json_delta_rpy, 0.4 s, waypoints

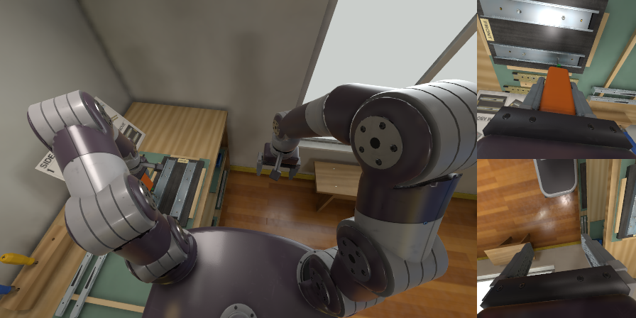R 343 -63 332, 0 0 -100, 0 100 0, 94. L 303 435 202, 1 15 -99, -100 6 0, 46. Base. Camera 9 8 888, 55 8 -83, 15 -99 0

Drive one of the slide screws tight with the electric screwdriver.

{"right": {"position": {"x": 1.0, "y": 1.0, "z": 0.0}, "rotation": {"roll": -0.1, "pitch": 0.1, "yaw": 0.0}}, "left": {"position": {"x": -0.6, "y": -0.3, "z": -12.2}, "rotation": {"roll": 0.0, "pitch": 0.0, "yaw": -0.2}, "grip": 0.43}, "base": {"forward": 0.1, "left": 0.2, "turn_left": -0.1}}
